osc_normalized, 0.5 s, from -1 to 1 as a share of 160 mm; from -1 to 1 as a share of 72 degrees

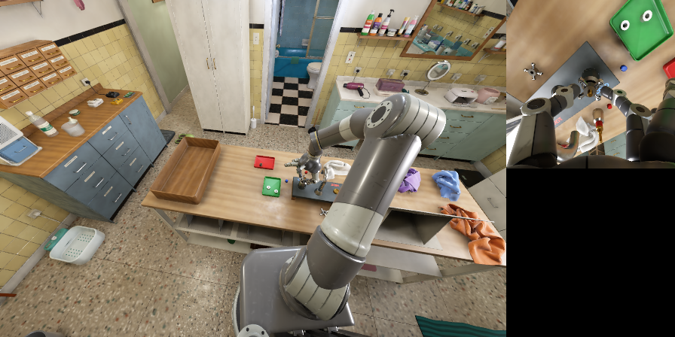R 564 -176 150, 0 0 -100, 86 51 0, 36, tips 0 -31 176, 30 125 157, 0 28 178, -30 123 158. Base. Camera 17 151 925, 63 -4 -77, -7 -100 0

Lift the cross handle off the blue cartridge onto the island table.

[0.000, 0.005, -0.009, 0.000, 0.000, 0.007, 0.68, 0.000, 0.032, 0.000, 0.000, 0.000, 0.000, 0.000, -0.038, 0.000, 0.000, 0.000, 0.000, 0.000, 0.000, 0.000]
